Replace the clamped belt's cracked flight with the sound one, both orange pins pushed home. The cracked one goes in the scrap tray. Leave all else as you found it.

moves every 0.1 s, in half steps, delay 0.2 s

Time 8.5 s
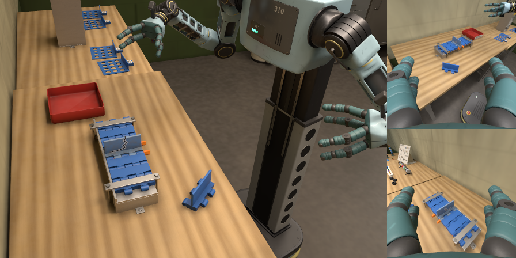C537 R462624526466520408406498534112t519434631i519566631m481566631r481434631e537655606 L581621416412534532531492595112t519566631i519434631m481434631r481566631e651639462

hold
hold
R498498500491498489500t500509500i500491500m500491500r500509500 L491502505514500500500t500490500i500510500m500510500r500490500
R496496502479496473500t500512500i500488500m500488500r500512500 L481506510530498497500t500488500i500512500m500512500r500488500
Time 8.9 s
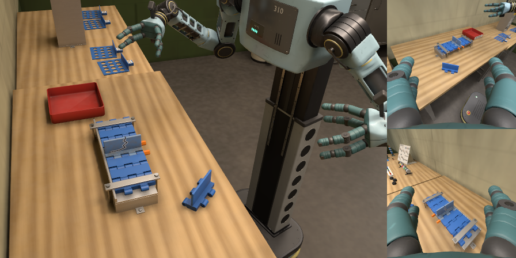C537 R462624526466520408406498534112t519435631i519565631m481565631r481435631e537655606 L581621416412534532531491595112t519566631i519434631m481434631r481566631e651639462

R492494501463492450500t500511500i500489500m500489500r500511500 L462510516555496496500t500489500i500511500m500511500r500489500
R488494499449490430500t500511499i500490499m500490499r500510499 L449516521575496492500t500489500i500511500m500511500r500489500
R486496498441486415500t500511500i500489500m500489500r500511500 L437518525594496490500t500489500i500511500m500511500r500489500
R484498496438484407500t500511500i500489500m500489500r500511500e499516452 L430522528604498485500t500489500i500511500m500511500r500489500
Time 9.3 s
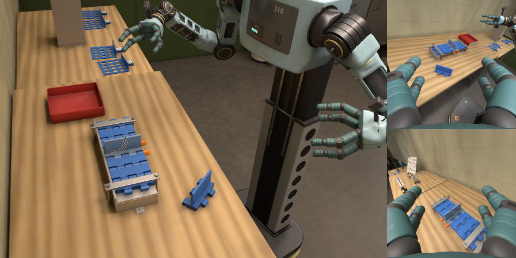C537 R460623526475508404410533526085t519450631i519551631m481551631r481449631e536656603 L575623419412524540529460587085t519550631i519449631m481449631r481551631e650639462

R486504498438480403500t500512500i500489500m500489500r500512500e499514452 L426522532607498482500t500489500i500511500m500511500r500489500
R486508496441478401500t500512500i500489500m500489500r500511500 L424524534609500480500t500489500i500511500m500511500r500489500
R484512496443474401500t500512500i500489500m500489500r500511500 L426524536607500478500t500489500i500511500m500511500r500489500e500498496
R482514496445472399500t500512500i500489500m500489500r500511500 L426524536607502476500t500488500i500511500m500511500r500489500e500498496
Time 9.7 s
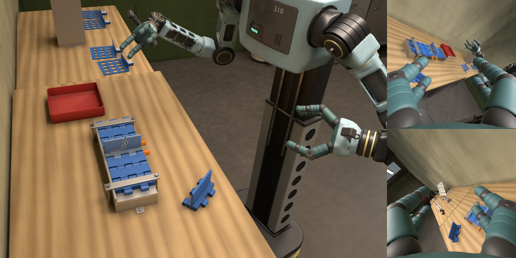C537 R458623525484487402437578500061t519463631i519540631m481540631r481460631e536658595 L564626423413507549523419553061t519538631i519460632m481460631r481540632e650639460

R481514494447470399500t500512500i500488500m500488500r500512500 L426526536608502472500t500488500i500512500m500512500r500488500
R479514492451468398500t500505500i500488500m500488500r500512500 L426528536608502472500t500494500i500512500m500512500r500488500
R475514489453468398500t500505500i500494500m500494500r500506500 L427528538606504470500t500494499i500506499m500506499r500494499
R473512489455466398500i500494500m500494500r500506500 L427528538606504470500i500506499m500506499r500494499
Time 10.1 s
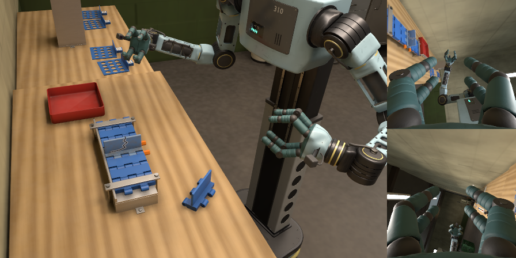C537 R455625523486463408501593463033t519476631i519525632m481525632r481475632e536659590 L549630430413486548508401486033t519524631i519475632m481475632r481525632e649639459

R469512487455466396500t500506499i500493498m500493498r500507498 L427530540606506468500t500494499i500507498m500507498r500493498
R466512484457466395500t500501499i500498499m500498499r500502499 L425530540606506466500t500499500i500503500m500503500r500497500
R464516482460468393500t500499500i500499500m500499500r500501500 L425532542604506465500t500496499i500506499m500506499r500494499
R462522480462470393500t500499501 L425532544604506465500t500502501i500499501m500499501r500501501
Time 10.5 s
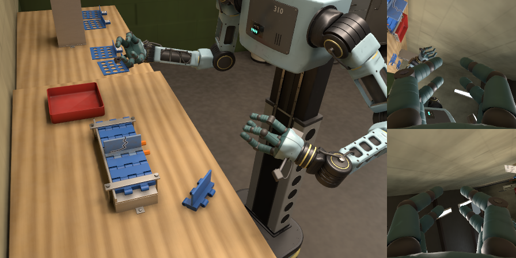C537 R450627521479452415554567449023t519481631i519520631m481520631r481480631e535660587 L538635435412476540492423437023t519519631i519480630m481480630r481520630e647641459

R460528475462472391500e505500494 L424534546605504463500
R459534471462478391500 L422536548605504463500
R457536469460484391500 L422538550603502461500t500501500
R456538465460492391500 L420542551603500459500
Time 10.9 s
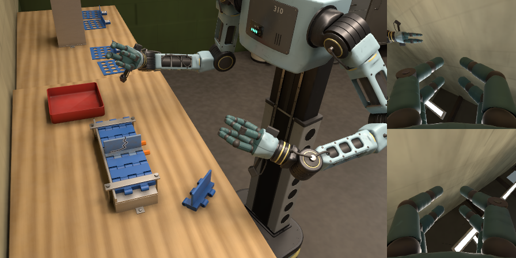C537 R442631517462452421587509452025t519480632i519521631m481521631r481479631e535660586 L524640442408473527479477405025t519521631i519480631m481480631r481520631e644643458

R456544461458502391500 L417544555602498455500
R457552457460512389500 L413550561600496453500
R459564453466524390500 L406556568597492446500
R461570449480534393500 L401564575591488438500
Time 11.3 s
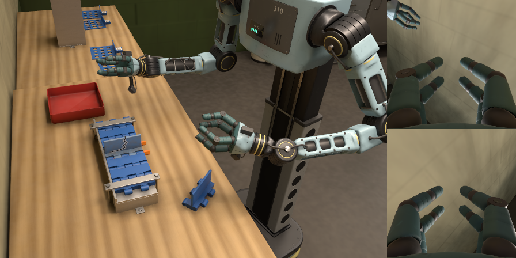C537 R434639510436467430573444460025t519480632i519521631m481521631r481479631e536660586 L510648450402484514481539410026t519521631i519479631m481479631r481521631e638645455

R467580450513540403500e379474539 L400572581575484426500e394510438
R475586455548536413500e351462522 L404580586550486417500e366506439
R488584466582518429500e345448503 L414584589512492409500e341498444
R498572478601496443500e357442480 L426586586481504403500e319490460
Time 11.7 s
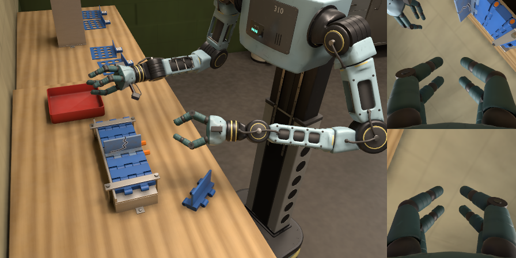C537 R426654500415518450515418445025t519480632i519521631m481521631r481479631e520657590 L490663464403524504516578440026t519521631i519479631m481479631r481521631e622649448

R507552489610474456500 L445578576452516406500
R513538495609460462500 L461570562437528412500
R516528500603450465500 L478560552430534422500
R520522502590446466500 L489554543433536430500
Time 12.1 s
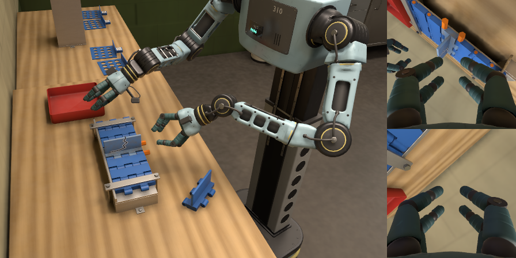C537 R426664498428560464507455411025t519480632i519521631m481521631r481479631e498647586 L481676475424565500543550424026t519521631i519479631m481479631r481521631e593647444

R520518504572450470500 L500544534446530444500
R518512502551460476500 L503532527460522459500
R514506502530476485500 L506518517476514477500
R508502499513488491500 L505508507489506489500
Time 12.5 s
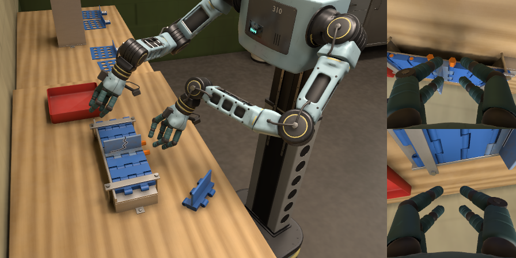C537 R430669499451585481532497405025t519480632i519521631m481521631r481479631e488639579 L480686481451586484536504407026t519521631i519479631m481479631r481521631e573642449

hold
hold
R502498500
hold
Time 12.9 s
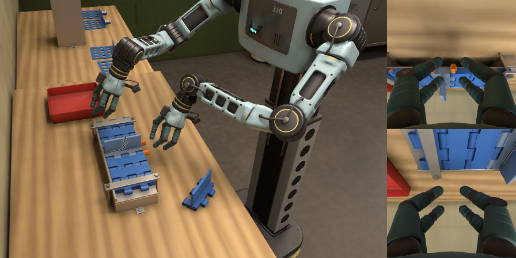C537 R430670499453587483535500406025t519480632i519521631m481521631r481479631e487638577 L481686482453587482535500406026t519521631i519479631m481479631r481521631e571641450

hold
hold
R506496501 L504500502
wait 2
L504498500
